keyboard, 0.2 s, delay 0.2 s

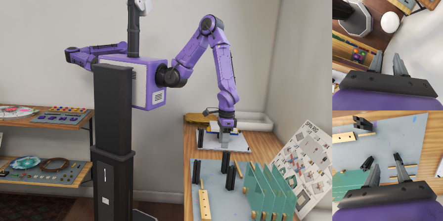R 275 488 1166, 1 100 0, -1 0 100, 45. L -280 373 1975, 0 100 0, -23 0 97, 33. Base. Camera 666, 1 29 96, 100 -5 0

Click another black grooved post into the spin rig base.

R> a57 f11 s23 e10
